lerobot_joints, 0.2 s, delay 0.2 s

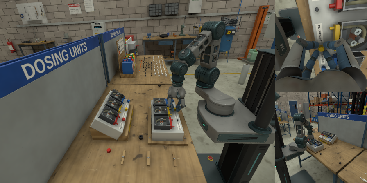R joints 75 -107 -3 138 0 45 83, 316 -25 98, 1 0 -100, 64 -77 0, 24, tips 0 -21 156, 22 0 158, 0 22 157, -22 0 158. Torso joints 580. Base. Camera 474 723 612, 9 -88 -46, -100 -8 -5
{"j1.pos": 74.5, "j2.pos": -107.2, "j3.pos": -3.4, "j4.pos": 138.2, "j5.pos": 0.2, "j6.pos": 44.7, "j7.pos": 83.0, "grip.pos": 15, "thumb_x.pos": 0.0, "thumb_y.pos": -21.5, "thumb_z.pos": 156.5, "index_x.pos": 21.9, "index_y.pos": 0.0, "index_z.pos": 157.5, "middle_x.pos": 0.0, "middle_y.pos": 22.0, "middle_z.pos": 156.9, "ring_x.pos": -21.6, "ring_y.pos": 0.0, "ring_z.pos": 157.9, "t1.pos": 580.0, "forward.pos": 0.0, "left.pos": 0.0, "turn_left.pos": 0.0}

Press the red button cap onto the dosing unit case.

{"j1.pos": 74.5, "j2.pos": -107.1, "j3.pos": -5.5, "j4.pos": 137.0, "j5.pos": 0.2, "j6.pos": 48.1, "j7.pos": 83.0, "grip.pos": 29, "thumb_x.pos": 0.0, "thumb_y.pos": -33.4, "thumb_z.pos": 157.3, "index_x.pos": 33.2, "index_y.pos": 0.0, "index_z.pos": 157.2, "middle_x.pos": 0.0, "middle_y.pos": 33.2, "middle_z.pos": 157.0, "ring_x.pos": -33.3, "ring_y.pos": 0.0, "ring_z.pos": 157.4, "t1.pos": 580.1, "forward.pos": 0.0, "left.pos": 0.0, "turn_left.pos": 0.0}
